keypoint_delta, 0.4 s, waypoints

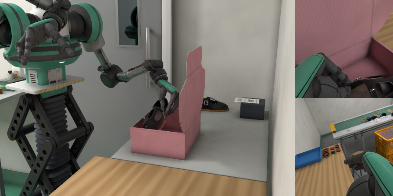R -254 112 846, 46 62 -63, -78 -5 -62, 96, tips 15 -12 123, 21 106 124, 4 106 125, -13 107 122, -28 104 102. L 71 412 1269, -21 89 -40, -88 1 48, 0, tips 15 -39 124, 21 -52 126, 4 -51 125, -13 -48 121, -28 -49 109. Base. Camera 531, 0 27 96, 100 1 0

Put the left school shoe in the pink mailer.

R500500500 L496560501501500499500500498t505473487i499519492m500505498r501502499l500500500 B500500500
